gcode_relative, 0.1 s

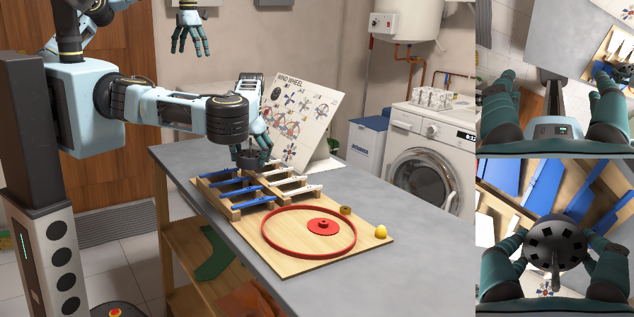R 389 -356 104, 0 -1 -100, -26 97 -1, 74, tips 19 -44 131, 19 46 131, -19 45 131, -19 -44 131. L 475 -6 378, 0 0 -100, 0 -100 0, 112, tips 19 66 131, 19 -66 131, -19 -66 131, -19 66 131. Base. Camera -475 -1073 553, 69 62 -37, 67 -75 0

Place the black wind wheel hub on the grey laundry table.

T1 G91 G1 X4.1 Y22.6 Z0.1 A0.1 B-0.1 C0.9 S58.6
